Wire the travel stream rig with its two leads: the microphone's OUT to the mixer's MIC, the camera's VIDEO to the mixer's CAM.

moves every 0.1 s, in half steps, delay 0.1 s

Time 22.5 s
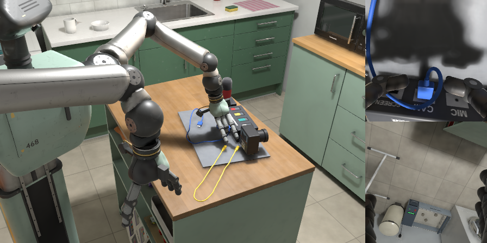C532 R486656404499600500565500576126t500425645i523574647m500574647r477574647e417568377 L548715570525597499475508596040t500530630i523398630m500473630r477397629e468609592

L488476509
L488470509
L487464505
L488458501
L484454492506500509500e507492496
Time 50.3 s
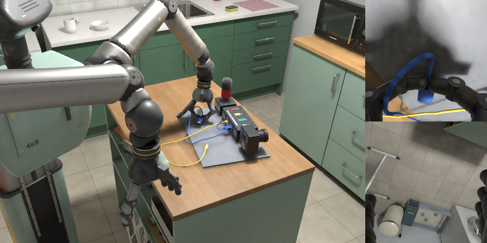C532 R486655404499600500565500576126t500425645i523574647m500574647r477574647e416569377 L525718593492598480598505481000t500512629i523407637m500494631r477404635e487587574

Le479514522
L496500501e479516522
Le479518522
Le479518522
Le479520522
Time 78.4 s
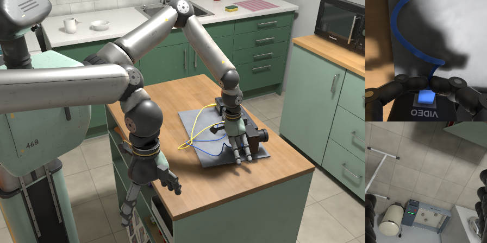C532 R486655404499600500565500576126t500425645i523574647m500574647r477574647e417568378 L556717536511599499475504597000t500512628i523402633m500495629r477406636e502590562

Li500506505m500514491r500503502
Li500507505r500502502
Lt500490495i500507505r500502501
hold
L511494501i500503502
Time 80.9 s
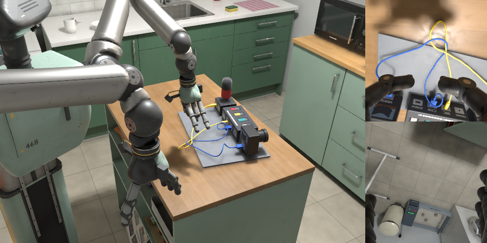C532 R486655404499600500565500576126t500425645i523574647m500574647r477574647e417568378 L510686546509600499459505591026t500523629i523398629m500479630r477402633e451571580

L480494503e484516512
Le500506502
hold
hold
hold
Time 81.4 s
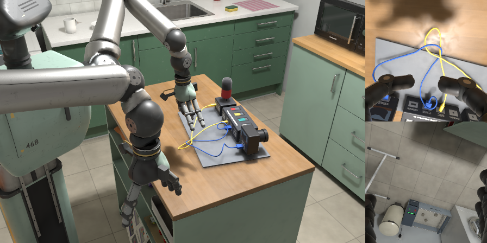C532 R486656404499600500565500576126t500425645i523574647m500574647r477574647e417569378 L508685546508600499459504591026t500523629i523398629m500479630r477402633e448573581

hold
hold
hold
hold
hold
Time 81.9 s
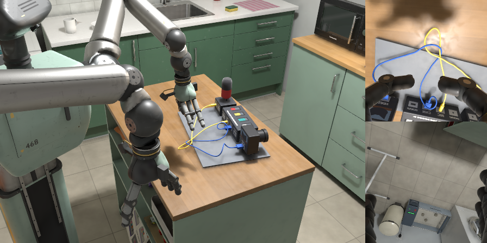C532 R486655404499600500565500576126t500425645i523574647m500574647r477574647e417568378 L508685547508600499459504591026t500523629i523398629m500479630r477402633e448573581

hold
hold
hold
hold
hold
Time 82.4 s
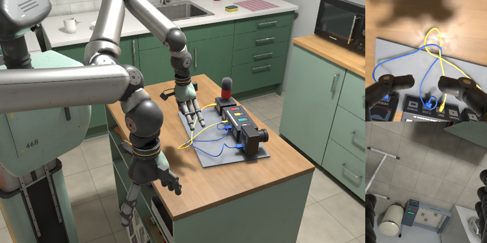C532 R486655404499600500565500576126t500425645i523574647m500574647r477574647e417569378 L508685547508600499459504591026t500523629i523398629m500479630r477402633e449573581

done
